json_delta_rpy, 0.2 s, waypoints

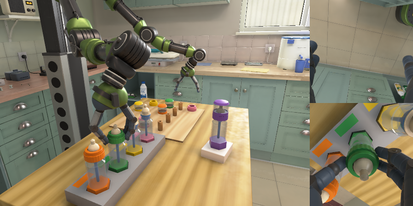R 506 -636 992, 2 2 -100, 70 71 3, 39, tips 0 -28 144, 12 28 146, -12 28 146. L 601 220 896, 0 0 -100, -100 0 0, 126, tips 0 75 145, 12 -74 147, -12 -74 147. Base. Camera 748 -1087 1262, -26 91 -33, 96 26 -2

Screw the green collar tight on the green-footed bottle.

{"right": {"position": {"x": -1.7, "y": -0.5, "z": -0.3}, "rotation": {"roll": 0.0, "pitch": 0.6, "yaw": -29.0}, "grip": 0.19, "thumb": {"thumb_x": 0.0, "thumb_y": 6.0, "thumb_z": -1.0}, "index": {"index_x": 0.0, "index_y": -5.0, "index_z": -1.0}, "middle": {"middle_x": 0.0, "middle_y": -5.0, "middle_z": -1.0}}, "left": {"position": {"x": -0.1, "y": -0.2, "z": 0.1}, "rotation": {"roll": 0.0, "pitch": 0.1, "yaw": 0.0}}, "base": {"forward": 0.1, "left": 0.0, "turn_left": 0.0}}
